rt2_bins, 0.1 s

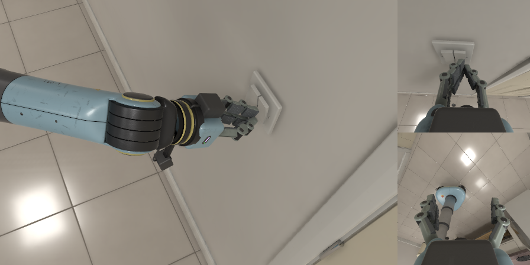R 515 -241 1100, 0 0 -100, 0 -100 0, 104. L 549 657 1148, 60 61 -51, 71 -70 0, 0. Camera 553 272 1715, -11 50 -86, 94 33 7

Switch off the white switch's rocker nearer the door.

0 128 128 128 128 128 128 0 131 131 127 128 128 128 255
